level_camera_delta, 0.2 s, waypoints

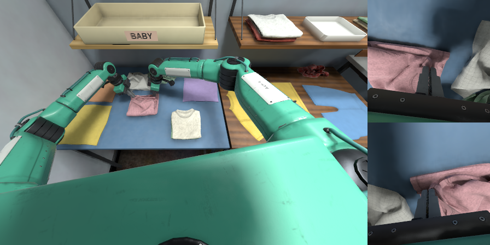R -190 598 558, -29 96 4, -1 4 -100, 2. L -327 595 542, 29 96 6, -1 -6 100, 3. Base. Camera 647, 0 87 50, 100 0 0

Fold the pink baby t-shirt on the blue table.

R500501501501500500499 L500501501500500501498 B500500500
